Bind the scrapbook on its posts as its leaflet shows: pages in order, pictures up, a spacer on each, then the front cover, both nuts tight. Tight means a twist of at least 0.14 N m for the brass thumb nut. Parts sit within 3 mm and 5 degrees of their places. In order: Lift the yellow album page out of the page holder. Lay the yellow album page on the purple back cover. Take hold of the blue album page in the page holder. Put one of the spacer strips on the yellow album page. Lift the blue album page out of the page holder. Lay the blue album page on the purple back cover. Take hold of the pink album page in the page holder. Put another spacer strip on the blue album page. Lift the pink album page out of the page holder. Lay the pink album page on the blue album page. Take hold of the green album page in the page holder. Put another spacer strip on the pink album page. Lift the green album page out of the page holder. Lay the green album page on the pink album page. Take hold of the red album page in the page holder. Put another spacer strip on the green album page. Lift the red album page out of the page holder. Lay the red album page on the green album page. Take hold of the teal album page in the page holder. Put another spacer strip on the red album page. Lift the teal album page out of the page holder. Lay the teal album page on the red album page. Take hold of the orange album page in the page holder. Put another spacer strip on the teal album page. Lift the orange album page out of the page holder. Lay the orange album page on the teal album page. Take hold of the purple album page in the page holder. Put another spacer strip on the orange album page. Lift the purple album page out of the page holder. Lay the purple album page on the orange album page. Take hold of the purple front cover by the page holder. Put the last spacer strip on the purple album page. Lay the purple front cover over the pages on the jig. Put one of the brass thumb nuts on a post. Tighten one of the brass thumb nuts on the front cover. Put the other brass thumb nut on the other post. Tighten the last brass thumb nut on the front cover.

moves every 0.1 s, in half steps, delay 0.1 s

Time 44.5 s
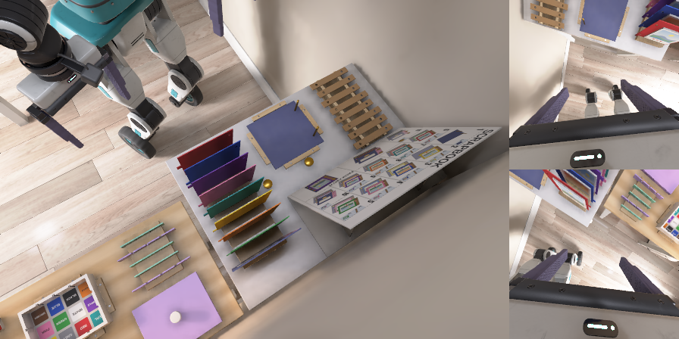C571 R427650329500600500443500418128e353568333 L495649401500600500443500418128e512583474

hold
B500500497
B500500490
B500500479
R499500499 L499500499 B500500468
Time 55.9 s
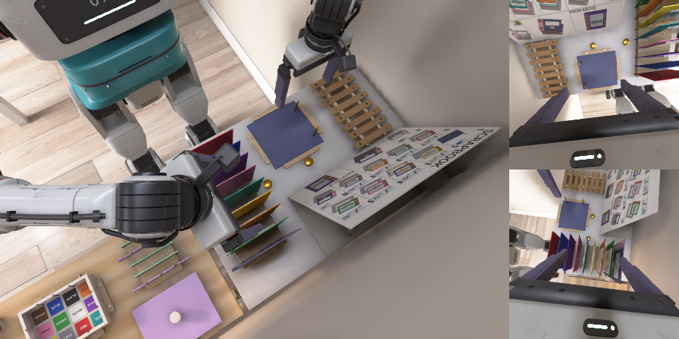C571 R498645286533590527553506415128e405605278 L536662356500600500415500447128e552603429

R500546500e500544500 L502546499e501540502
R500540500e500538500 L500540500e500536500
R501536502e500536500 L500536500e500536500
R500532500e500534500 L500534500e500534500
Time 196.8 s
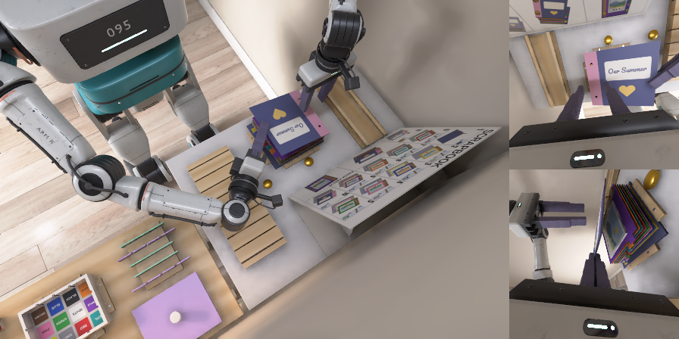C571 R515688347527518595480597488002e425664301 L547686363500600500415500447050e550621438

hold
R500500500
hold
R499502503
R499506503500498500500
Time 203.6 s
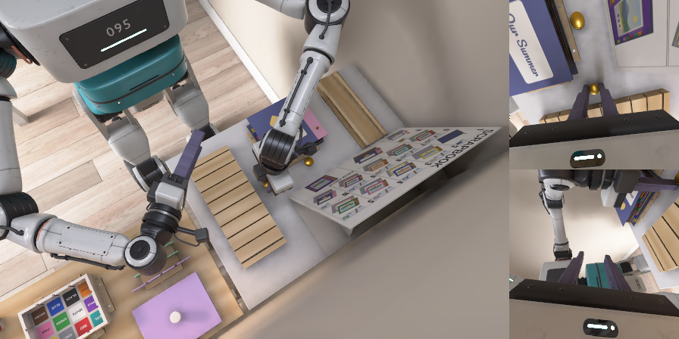C571 R476661324527518595480597487050e386657279 L518714313500600500543500410025e543628382

L500478500
L500458500
L503442503500498500500
L511432511500494500500
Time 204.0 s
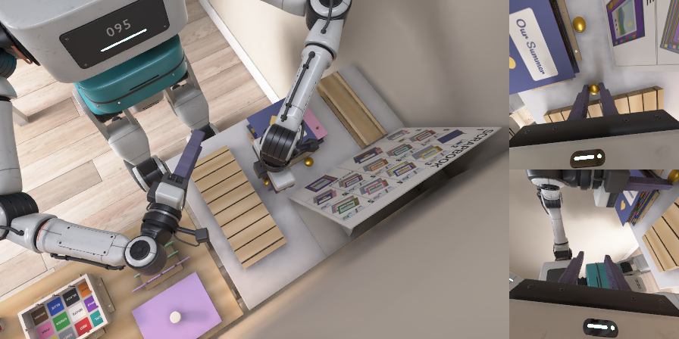C571 R476661324527518595480597487050e386657279 L519707313500600500543500410025e543626382

L522430524500486500500e512464532
L539438545501476502500e519464555
Re500494496 L555450562501466502500
L566464575502458499500
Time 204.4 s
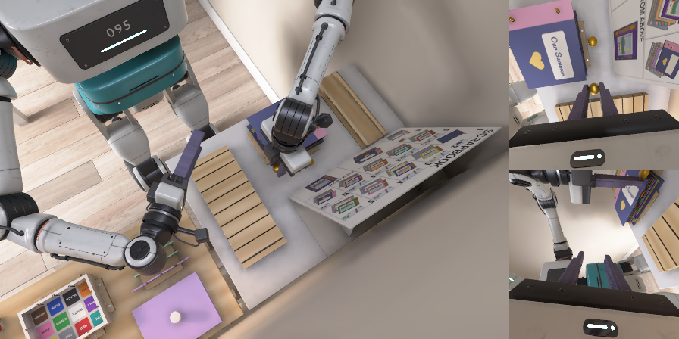C571 R476661323527518595480597487050e386658279 L525693320500600499555499417025e546618390

L573472583502454499500
L578482588503452501500
L578486588501452502500
L570492580502456499500
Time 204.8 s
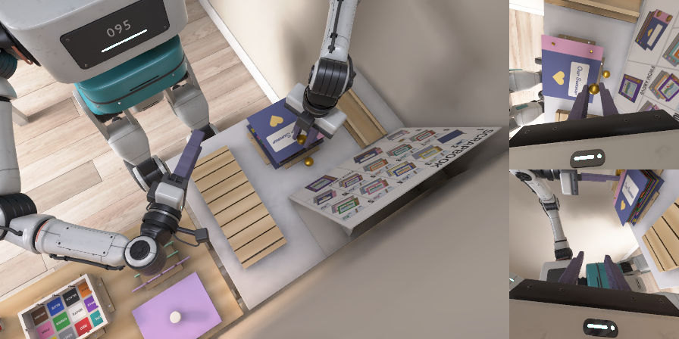C571 R476661323527518595480597487050e385657278 L541688339499600500581500441025e551617411

L561496566502464499500
L542500548502474499500
L527500530502484499500
L514500514501492497500
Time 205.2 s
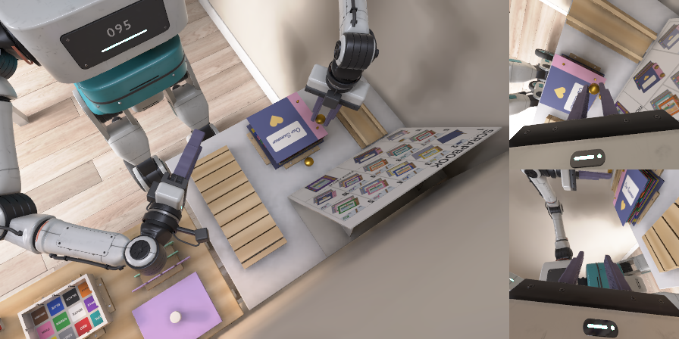C571 R476661324527518595480597487050e385657278 L553687352499600500593500463025e552619426

hold
L499500498500500500500
hold
L500502500
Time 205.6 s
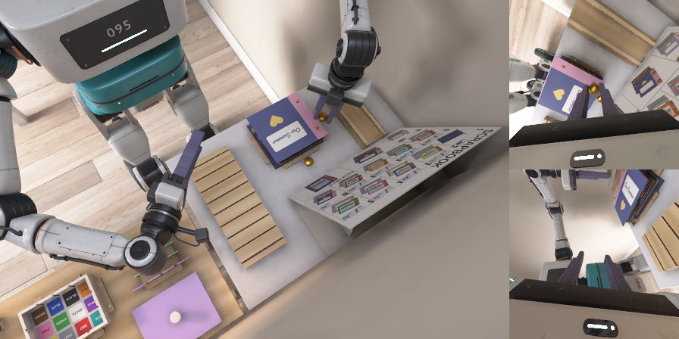C571 R476661324527518595480597487050e385657278 L554687353500600500594500465025e552619428

L499514498e500498500
L499528496e500500496
L499540496
L499546498
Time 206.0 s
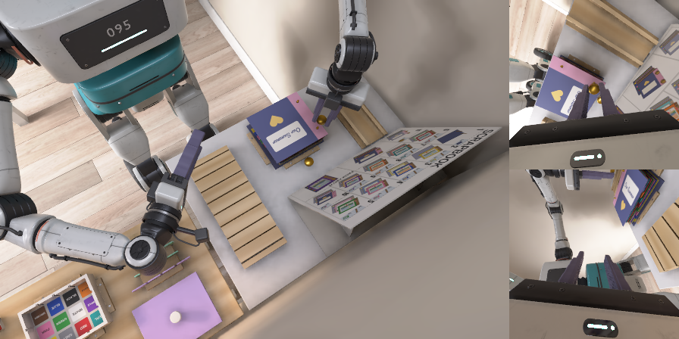C571 R476661324527518595480597487050e385657278 L554691352500600500593500464025e552619427

L499536498
L499524498
L500514500
L500508500
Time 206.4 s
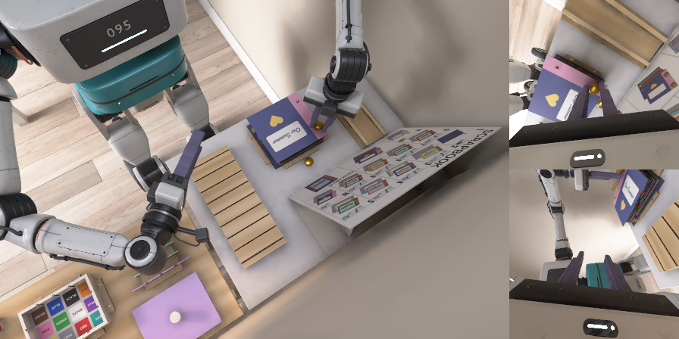C571 R476661324527518595480597487050e385657278 L553698352500600500593500464025e552622426

L500504500
hold
hold
L500502500500542500500
L500502500500586500500
